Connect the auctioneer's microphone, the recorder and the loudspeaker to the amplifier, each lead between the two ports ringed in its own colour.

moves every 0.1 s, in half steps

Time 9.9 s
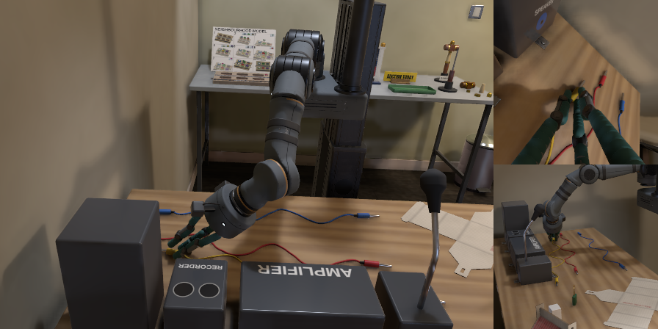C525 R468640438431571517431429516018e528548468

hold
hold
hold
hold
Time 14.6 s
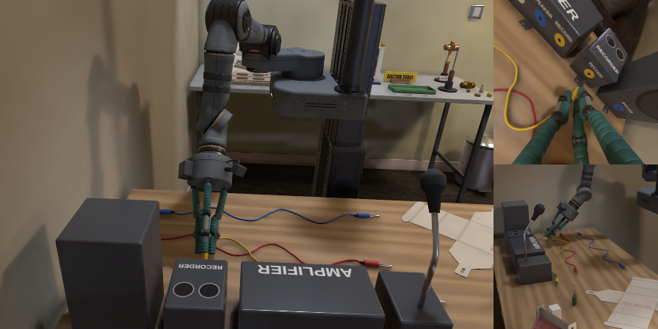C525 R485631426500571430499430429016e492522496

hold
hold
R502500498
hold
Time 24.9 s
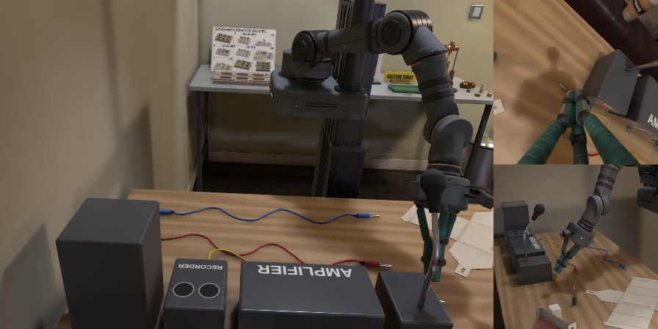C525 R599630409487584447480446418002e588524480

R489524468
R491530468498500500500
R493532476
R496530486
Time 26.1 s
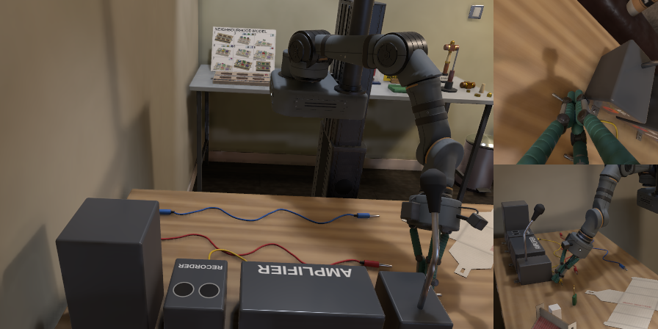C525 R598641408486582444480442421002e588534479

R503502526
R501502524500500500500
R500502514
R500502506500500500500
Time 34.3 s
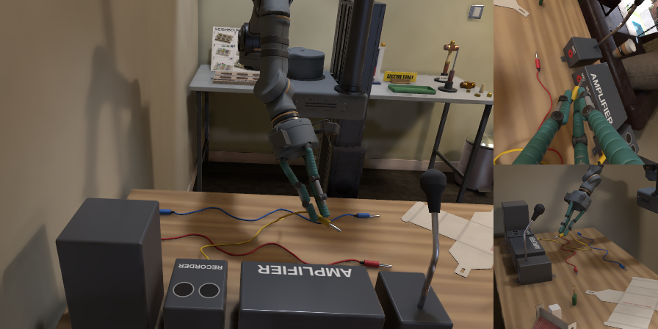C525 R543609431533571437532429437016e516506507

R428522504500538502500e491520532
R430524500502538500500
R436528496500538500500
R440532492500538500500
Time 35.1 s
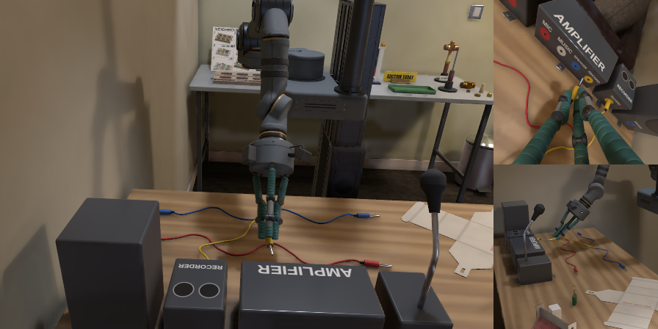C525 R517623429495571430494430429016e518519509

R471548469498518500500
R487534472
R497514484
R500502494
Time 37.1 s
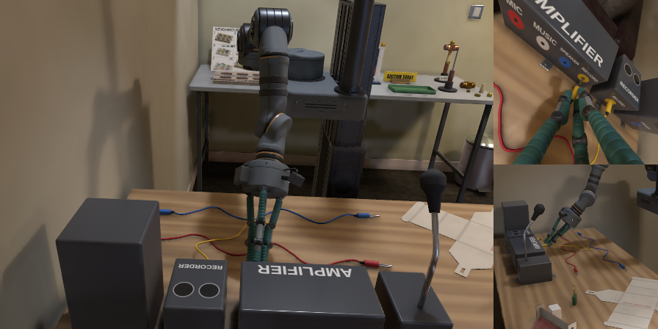C525 R512630419490572431489430429016e517527501

R501500482
R501500478
R501498474
R501494468
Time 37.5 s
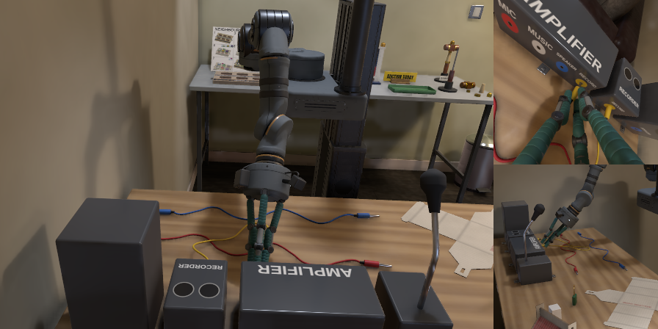C525 R512631416490572432490431428016e517528498

R501492466
R501490458
R500490452
R503492460
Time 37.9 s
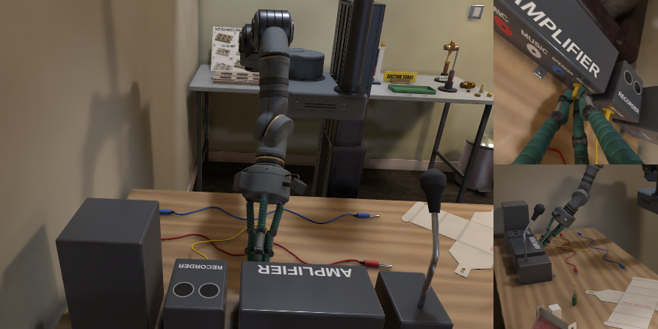C525 R512631412490574433489433427017e517528495

hold
hold
hold
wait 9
R501492480
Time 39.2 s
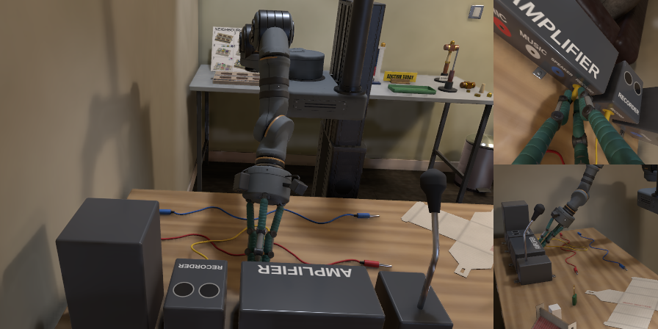C525 R512631412490574434489433427017e517528494

R502494486
R500496494
R500498500
hold
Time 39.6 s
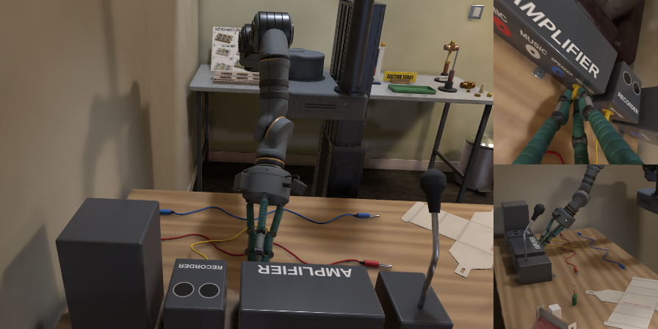C525 R512631412490572432490431429016e517529496

R500498500498502500510
R500498498500502500508
R500500498
hold
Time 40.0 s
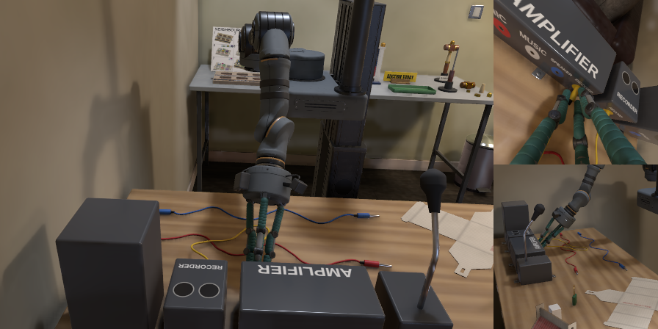C525 R512630412489572431489430429024e518528496

hold
hold
hold
R502488510500500500505
R505474522500498500507
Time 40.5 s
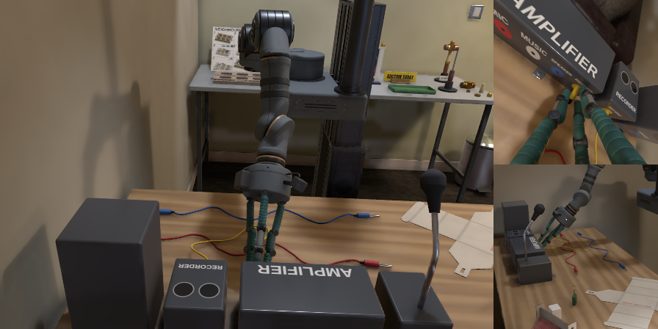C525 R513628413490572431489430429027e518528497

R515460537500490500500
R524454545500480500500
R529460539500470500500
R533472531500464500500
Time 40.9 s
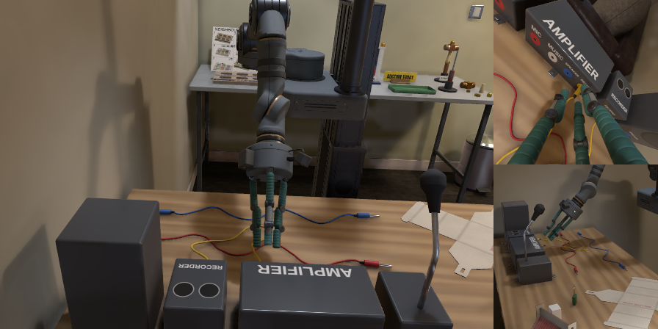C525 R518620422501571430502430429031e516520507

R535482527500460500500
R541486525500460500500
R547492524502460498500
R555494522502460498500
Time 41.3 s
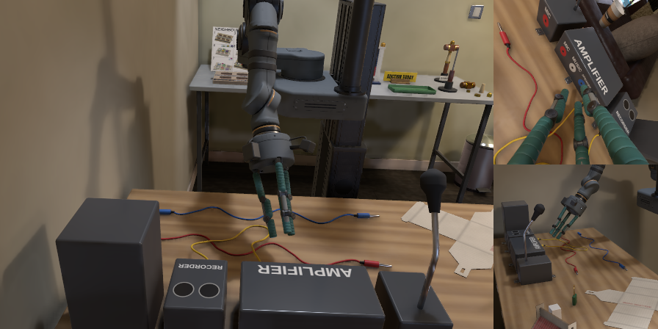C525 R527617427521571433522430432031e512516510

R557498522502458498500
R559500522500458500500
R559506522500460500500
R561508520500460498500
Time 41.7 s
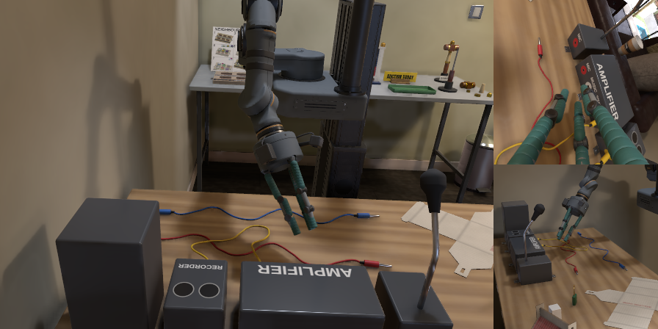C525 R538617431537571441539430440031e511513505

R559510516502460498500
R557514514500462500500
R554518512500462500500
R552518512500460498500
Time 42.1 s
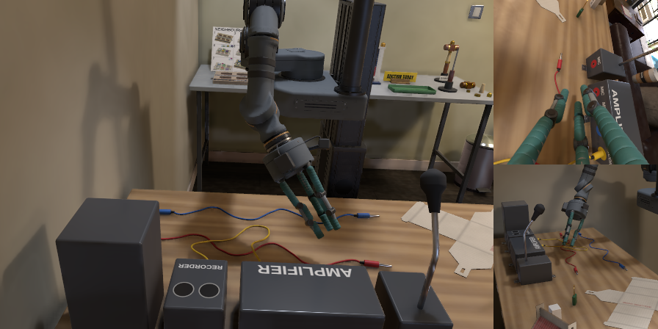C525 R552620435555571456556430456031e512516497

R546518506500460498500
R542522507500462500500
R540524505500462500500
R536524503500462500500
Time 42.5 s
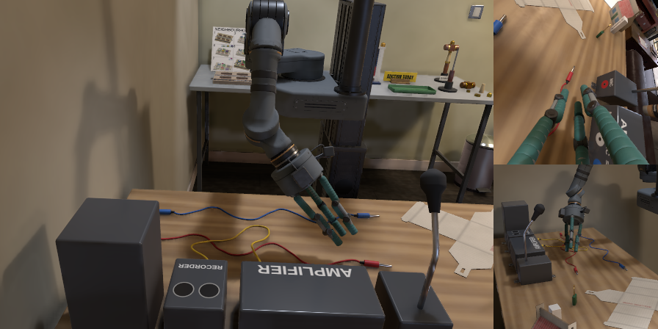C525 R561625436565571474566430474031e514522488

R530526499500462500500
R526528499500466500500
R524528499500476500500
R522526497498488500500
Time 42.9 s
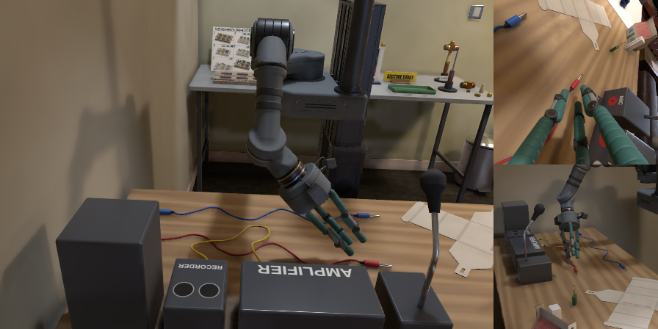C525 R566631436570571489570430488031e517531480

R512516498498496500500
hold
hold
hold
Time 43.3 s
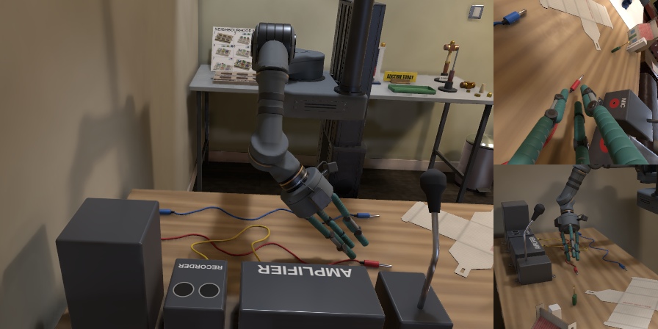C525 R567632436570571489570429489031e518533479

R514508500
R524518499
R532526499
R530526497500500500500
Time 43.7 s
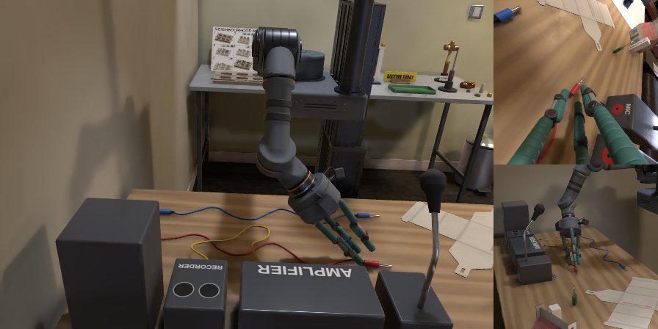C525 R572636436570571489570429489031e521536478

R526524497
R518520497500500500469
R508514498e504518502
R502508500
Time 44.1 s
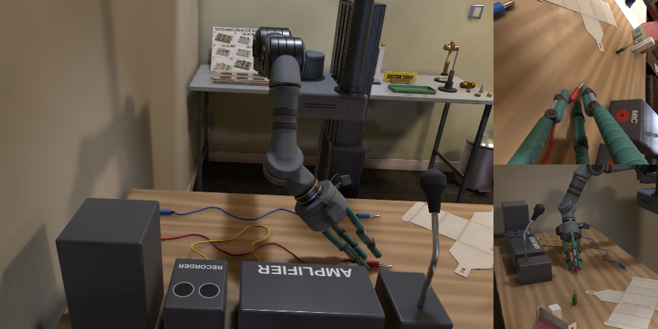C525 R576640435570571490570429490031e523540477

hold
hold
hold
hold
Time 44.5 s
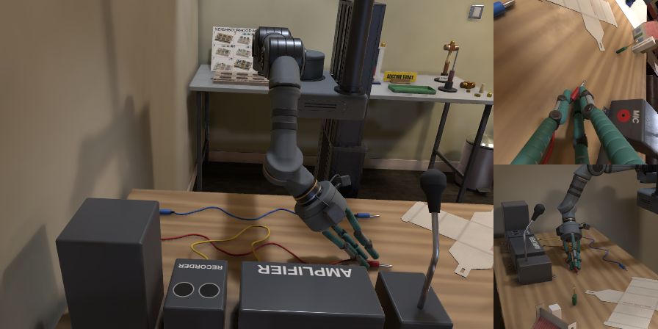C525 R576640435570571490570429489018e523540478

hold
hold
hold
hold
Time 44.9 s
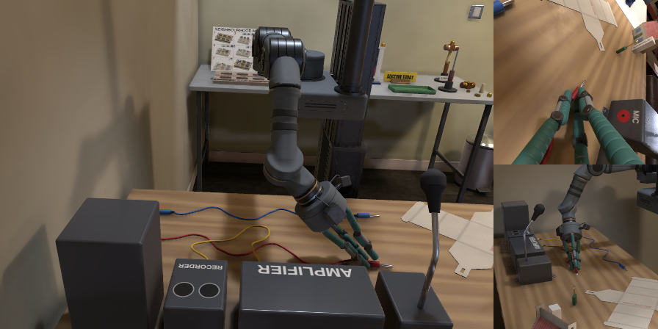C525 R576640435570571489570429489017e524540478

hold
hold
R498500500
hold
hold
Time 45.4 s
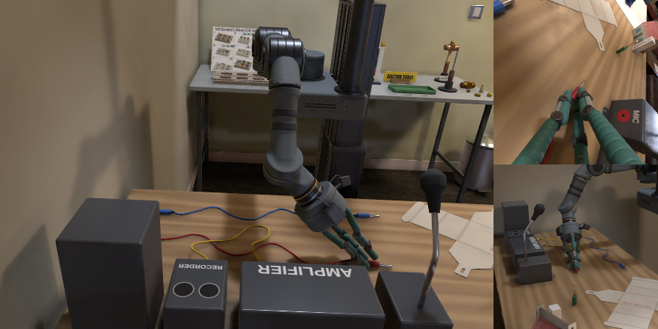C525 R576640435570571489570429489016e523540478

hold
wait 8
R500482500
R500462498500502500500
R502446496500514500500
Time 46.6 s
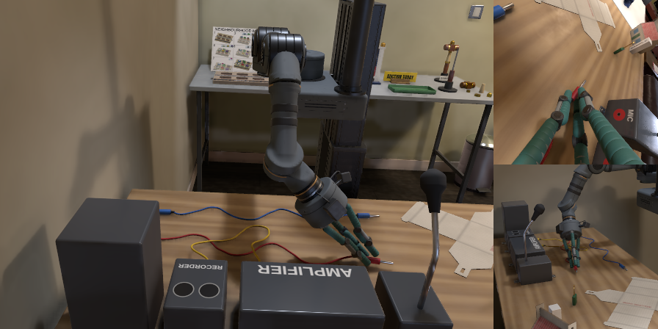C525 R575636435570571489570429489016e523537478

R504440496500526500500
R504446498500534500500
R504458498500536500500
R504468496500538498500
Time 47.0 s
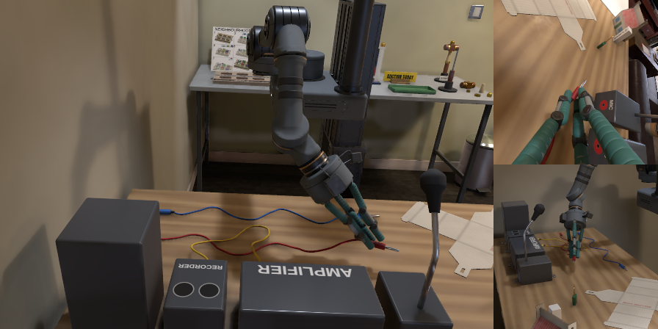C525 R576625434565571473566430473016e525523486

R506472496502538498500
R506476498502538500500e522476549
R506480498500538502500
R506486498500538500500
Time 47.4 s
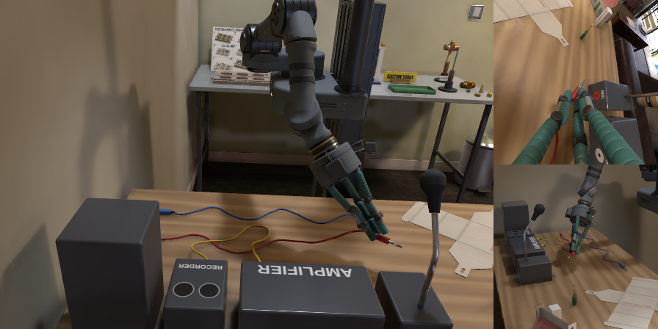C525 R578620433555571456555430455016e530517496

R506492498500540500500
R506496496500540500500
R506500498500538500500
R504506496498536500500
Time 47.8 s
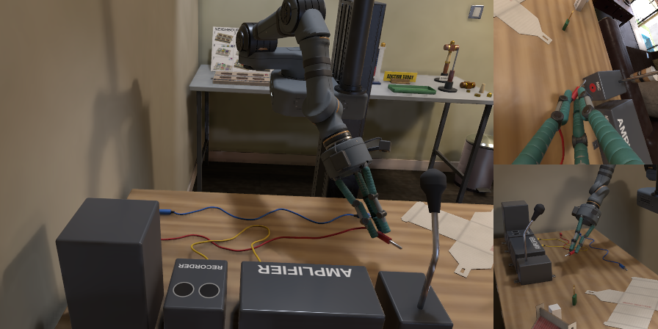C525 R579619433540571442540430441016e536519507

R504510494498536500500e526552569
R506508498500530500500e524548557
R510506502500520498500e521528527
R506508498500516498500e520502497
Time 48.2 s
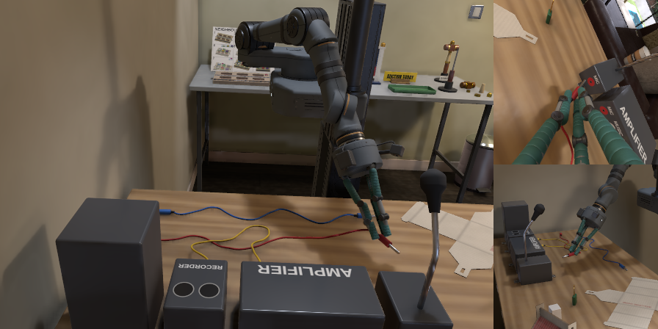C525 R580620432527571435527429434016e541527518

R500510494500516500500
R500508492500518500500
R502514492500524500500
R502518488500532502500
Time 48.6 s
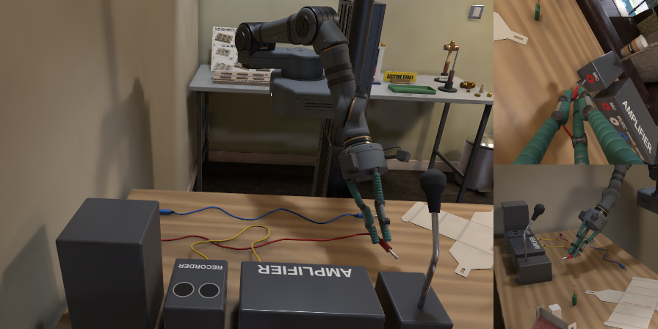C525 R580623431518571432517429431016e547525513

R499528480500538502500
R501534474500536502500
R501534472500524502500
R501528470500512500500
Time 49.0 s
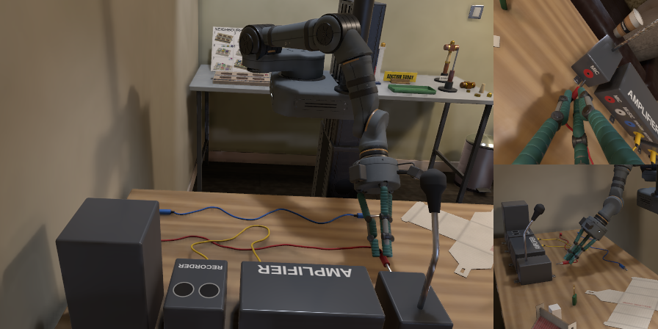C525 R580629426501571430501430429016e558529505

R499516478
R500506490
hold
hold
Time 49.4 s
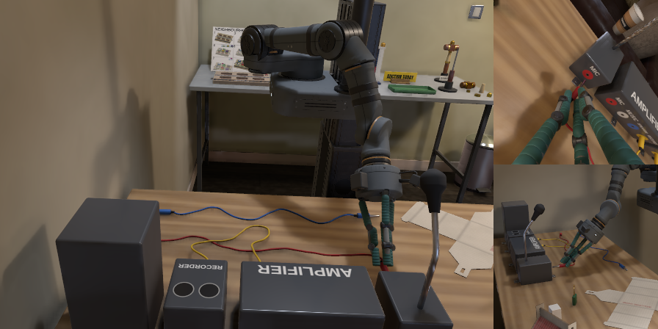C525 R580632423500571430500430429016e559532502

hold
hold
hold
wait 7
R506496494
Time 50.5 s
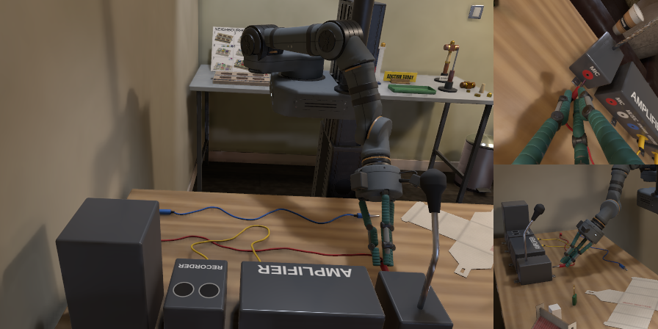C525 R580632423500571430500430429016e558532502

R510492486
R507492482
R503496482
R501498482
